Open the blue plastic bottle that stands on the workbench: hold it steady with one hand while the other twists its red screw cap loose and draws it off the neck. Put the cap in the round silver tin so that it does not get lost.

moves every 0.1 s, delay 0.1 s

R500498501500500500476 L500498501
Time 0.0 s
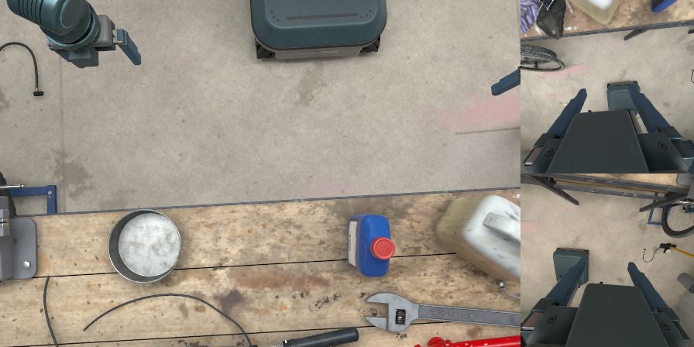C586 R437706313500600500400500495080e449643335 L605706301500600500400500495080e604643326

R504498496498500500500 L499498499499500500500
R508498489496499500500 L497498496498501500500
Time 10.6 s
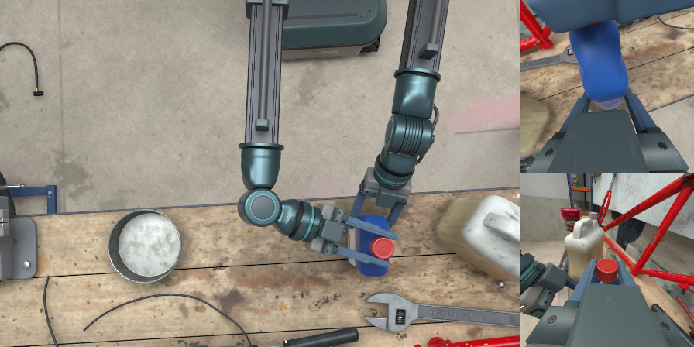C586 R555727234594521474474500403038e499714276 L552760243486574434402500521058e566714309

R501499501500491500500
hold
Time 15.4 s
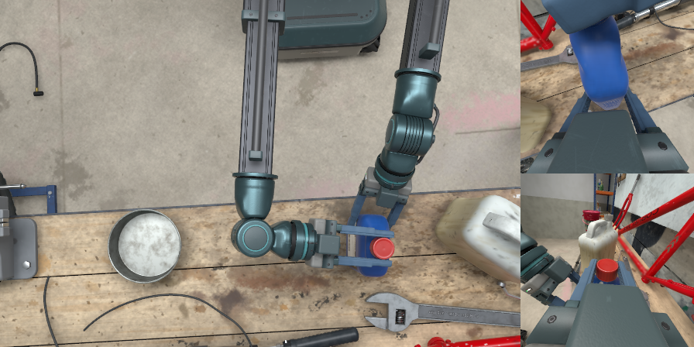C586 R555727235597520491491500400038e497714266 L552760242486574434402500521057e566714309

R501499501500501500518
hold
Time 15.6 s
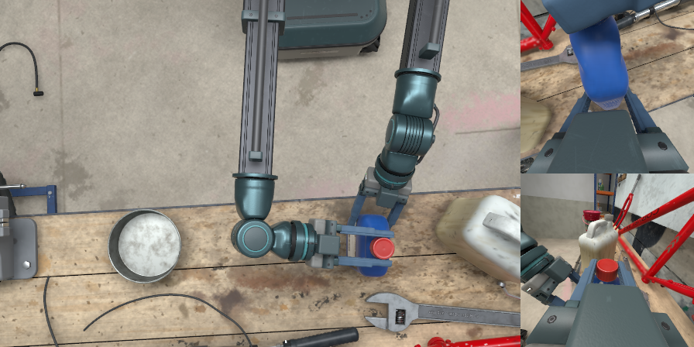C586 R555727235597520491491500400038e497714266 L552760242486574434402500521057e566714309

hold
hold
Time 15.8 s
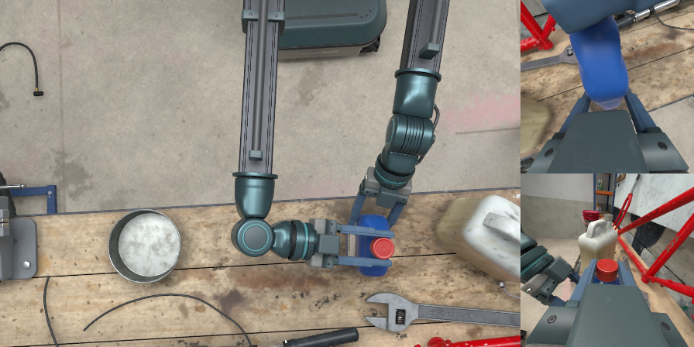C586 R555727235597520490490500401038e497714266 L552760242486574434402500521057e566714309

hold
R500498500500500500500
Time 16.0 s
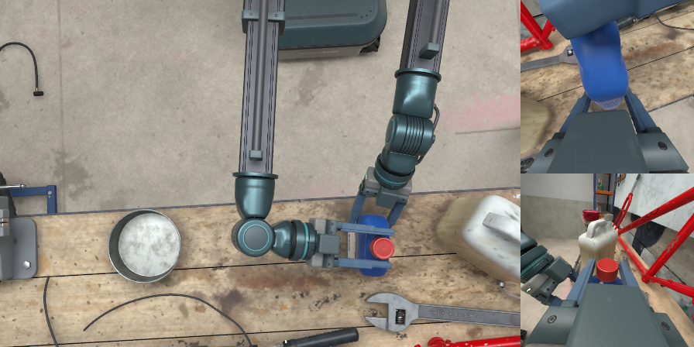C586 R555727235597521490490500400052e497714266 L552760242486574434402500521057e566714309

R500498500
R500498500500504500500
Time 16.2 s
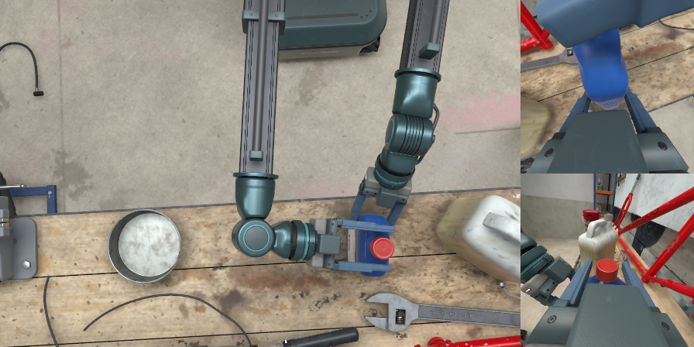C586 R555727235597521490490500400056e497714266 L552760242486574434402500521057e566714309

R500498500500509500500
R500498499500517500500
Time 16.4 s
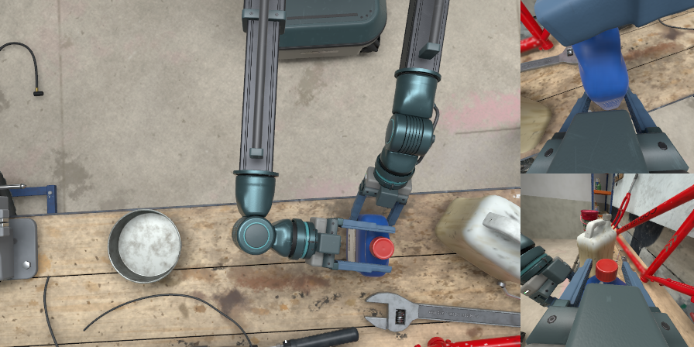C586 R555727235597521486486500401056e497714267 L552760242486574434402500521057e566714309

R499498498500525500500
R499498499499528500500
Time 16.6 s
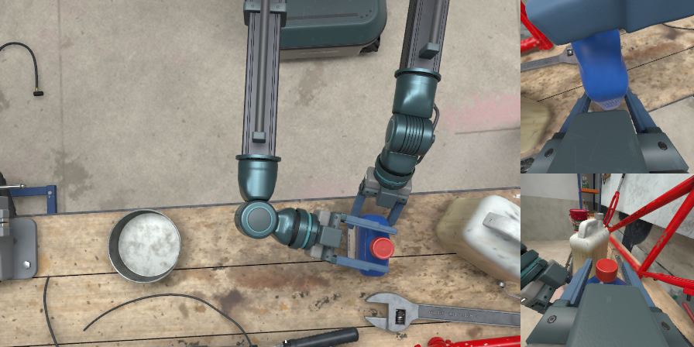C586 R555727234594521473472500404056e498714274 L552760242486574434402500521057e566714309

R498497499499528500500
R498497498500529500500
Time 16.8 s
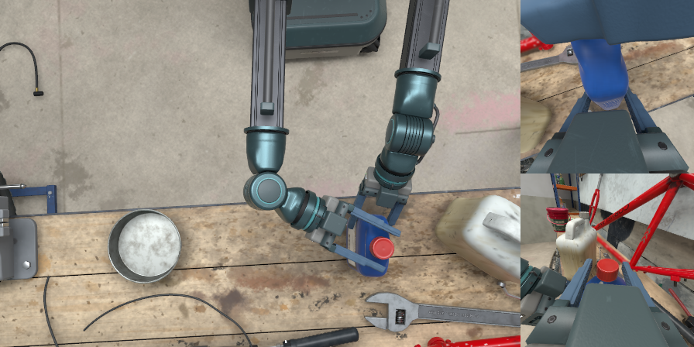C586 R555727234586521454453500412056e502714285 L552760242486574434402500521057e566714309

R497498498500529500500
R498498499500529500500
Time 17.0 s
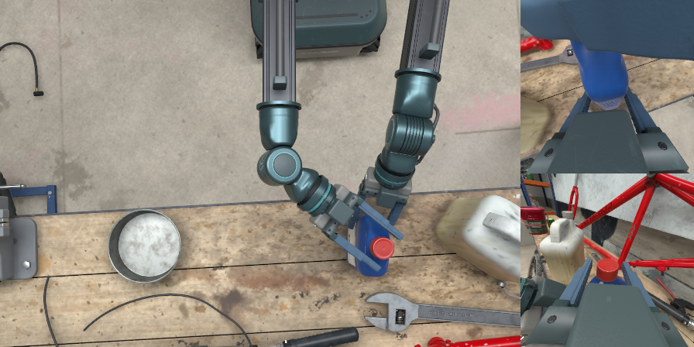C586 R554727233575521437435500424056e507714296 L552760242486574434402500521057e566714309

R498498499500528500500
R498497499500521500500
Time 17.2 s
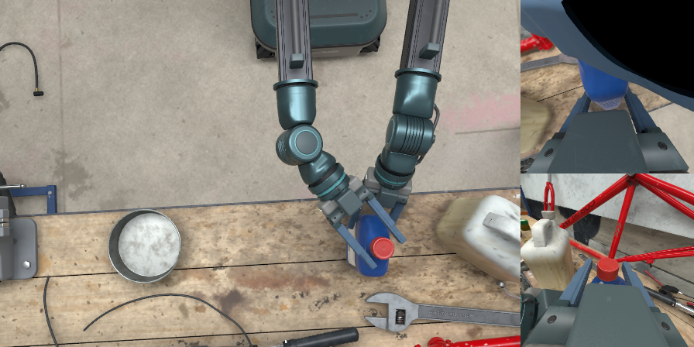C586 R554727233560521422421500439056e514714305 L552760242486574434402500521057e566714309

R499497500499513500500
hold
